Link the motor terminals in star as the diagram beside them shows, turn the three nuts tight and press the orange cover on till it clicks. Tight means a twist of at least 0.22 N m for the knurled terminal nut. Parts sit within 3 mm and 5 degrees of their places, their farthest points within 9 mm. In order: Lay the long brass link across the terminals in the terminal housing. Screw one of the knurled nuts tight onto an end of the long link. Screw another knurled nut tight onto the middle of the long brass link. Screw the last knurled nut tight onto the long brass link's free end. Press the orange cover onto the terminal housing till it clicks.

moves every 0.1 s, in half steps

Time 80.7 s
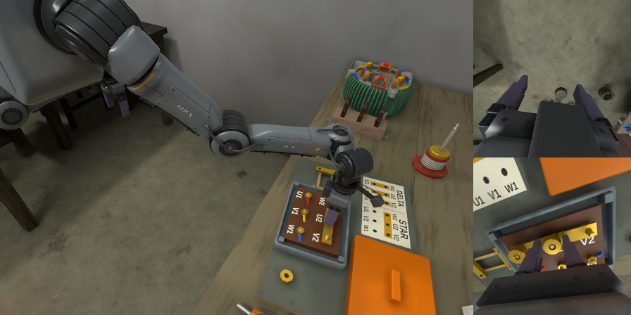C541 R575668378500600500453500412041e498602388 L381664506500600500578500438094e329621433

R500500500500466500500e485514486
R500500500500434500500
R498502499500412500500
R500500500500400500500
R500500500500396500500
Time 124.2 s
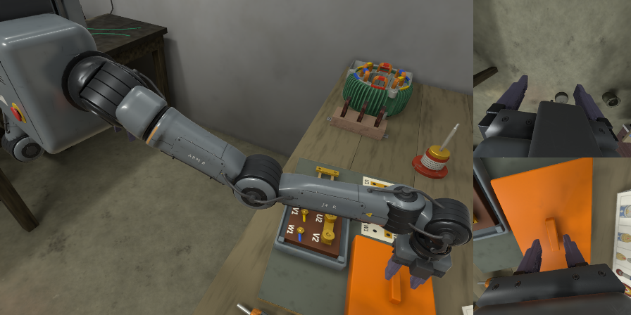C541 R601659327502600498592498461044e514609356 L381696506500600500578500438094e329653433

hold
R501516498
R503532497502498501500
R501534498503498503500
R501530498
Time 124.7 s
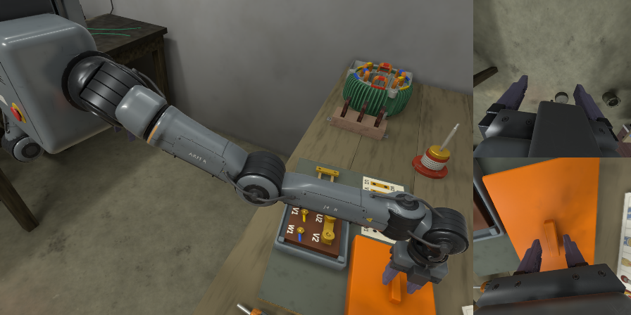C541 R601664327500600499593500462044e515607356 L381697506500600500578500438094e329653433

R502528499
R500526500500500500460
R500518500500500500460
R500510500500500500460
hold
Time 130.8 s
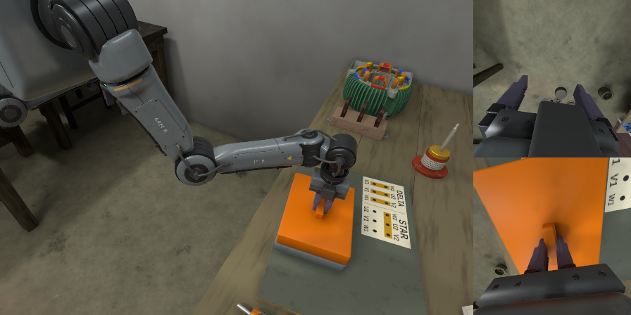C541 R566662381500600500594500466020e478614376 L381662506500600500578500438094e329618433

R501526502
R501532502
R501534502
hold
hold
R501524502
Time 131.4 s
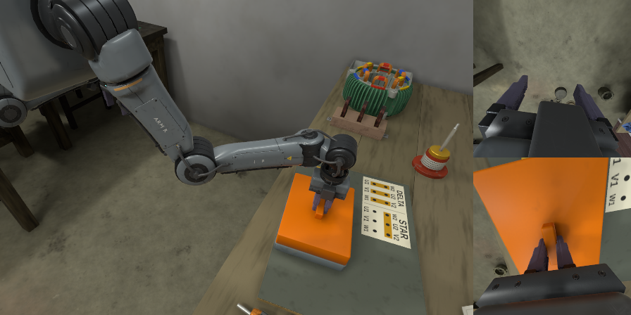C541 R566662381500600500594500466020e478614377 L381662506500600500578500438094e329618433

R501514502
R501506502
R501498502
R501496502
R501496502500500500500
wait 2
R501496502500500500524
hold
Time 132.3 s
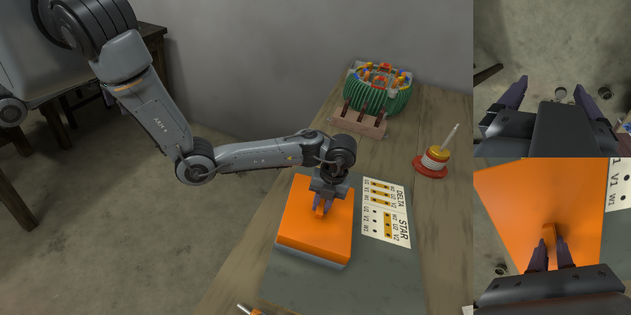C541 R566662381500600500594500466020e478614376 L381662506500600500578500438094e329618433

hold
hold
hold
hold
hold
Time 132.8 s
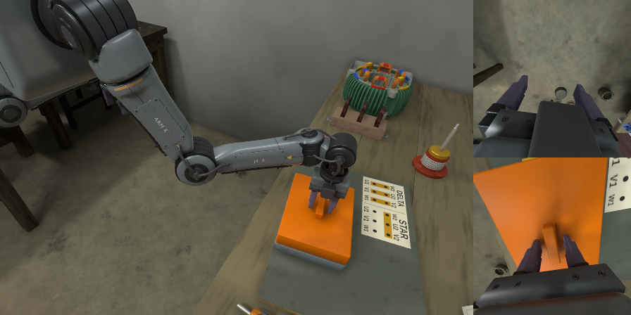C541 R566661381500600500594500466044e478614376 L381662506500600500578500438094e329618433

hold
R500488500500500500526
R500464500
R487444498
R460434498e474510468
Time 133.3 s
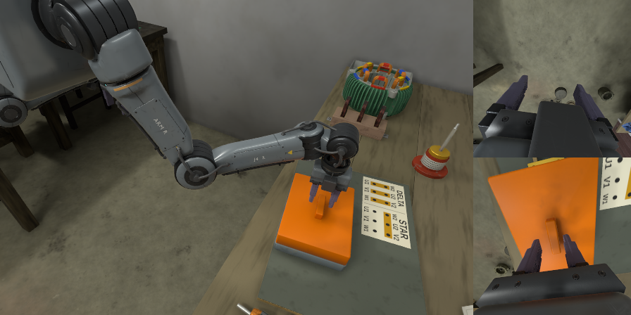C541 R564652381500600500594500466050e478614373 L381662506500600500578500438094e329618433

R443440499
R445458498
R462476499
R484492501
R496500501
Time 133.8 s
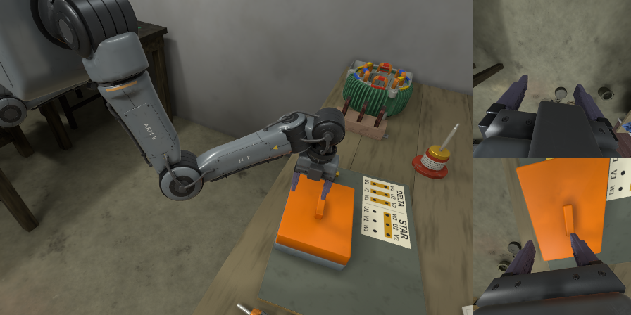C541 R554644381500600500594500466070e471616367 L381662506500600500578500438094e329618433

hold
hold
hold
R500500500
hold
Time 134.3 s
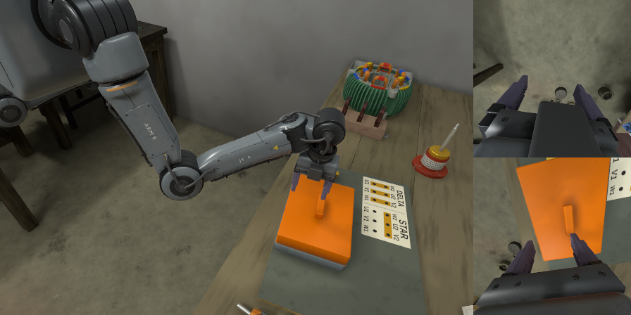C541 R554644381500600500594500466070e471616367 L381662506500600500578500438094e329618433

hold
hold
hold
hold
hold
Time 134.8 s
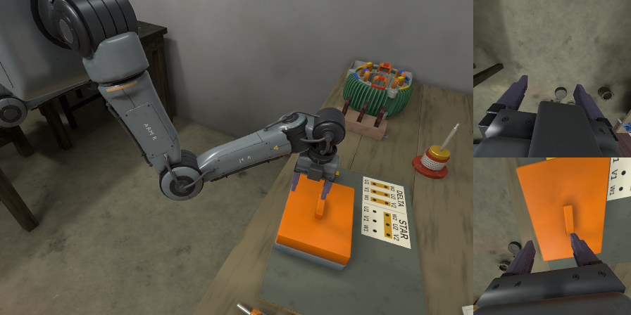C541 R554644381500600500594500466070e471616367 L381662506500600500578500438094e329618433

done
